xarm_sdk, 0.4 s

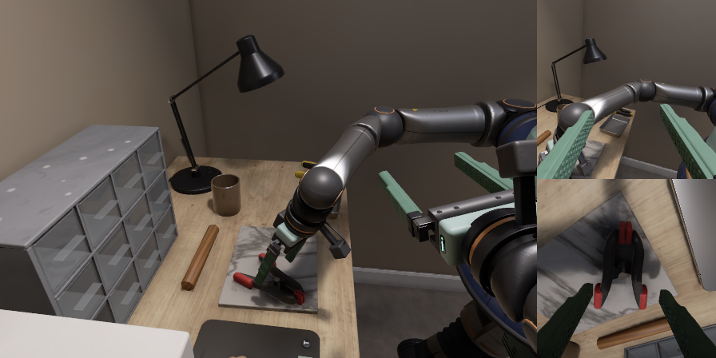R 539 53 76, 34 -16 -93, 56 83 6, 80. L 341 187 375, 20 -98 -7, -95 -21 23, 80. Camera 466 581 579, 14 -86 -49, -99 -15 -2
right.set_servo_cartesian([538.9, 52.6, 76.1, 176.3, 22.0, 144.5])
right.set_gripper_position(850)
left.set_servo_cartesian([341.3, 187.4, 375.3, 106.8, -76.0, -5.0])
left.set_gripper_position(850)

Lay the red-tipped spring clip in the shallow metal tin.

right.set_servo_cartesian([536.4, 50.8, 50.9, 176.2, 22.0, 145.0])
left.set_servo_cartesian([341.3, 187.4, 375.2, 106.8, -76.0, -5.0])
